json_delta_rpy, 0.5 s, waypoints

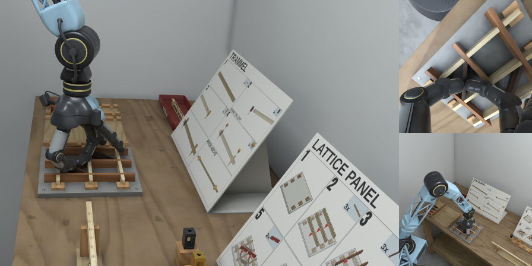R 466 -346 21, 0 0 -100, 88 47 0, 0, tips 0 -15 158, 30 127 154, 0 9 161, -30 127 155. Camera 115 -1386 569, 51 78 -38, 86 -50 11

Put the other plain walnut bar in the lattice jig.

{"arm": {"position": {"x": -0.1, "y": -0.1, "z": -0.4}, "grip": 0.11, "thumb": {"thumb_x": 0.0, "thumb_y": -7.5, "thumb_z": 0.1}, "index": {"index_x": 0.0, "index_y": -1.8, "index_z": 2.3}, "middle": {"middle_x": 0.0, "middle_y": 9.6, "middle_z": -0.1}, "ring": {"ring_x": 0.0, "ring_y": -1.1, "ring_z": 1.1}}}
